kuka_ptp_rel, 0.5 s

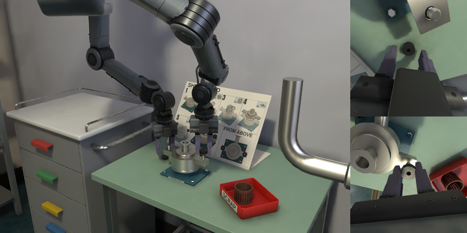R joints 61 18 -111 79 -56 -22 -110, 389 -91 119, 0 0 -100, 98 -18 0, 28. L joints -11 11 -36 86 -8 -71 -32, 260 87 41, 0 0 -100, -97 -23 0, 46. Torso joints 688. Base. Camera 218 -1106 593, 7 94 -32, 100 -8 -1

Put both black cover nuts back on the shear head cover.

R: PTP_REL {A1 0.06, A2 -0.05, A3 -0.13, A4 -0.01, A5 0.07, A6 0.04, A7 -0.44}
R: GRIP(19.7)
L: PTP_REL {A1 1.52, A2 -0.63, A3 -0.98, A4 -4.99, A5 0.59, A6 3.39, A7 0.03}
L: GRIP(19.9)
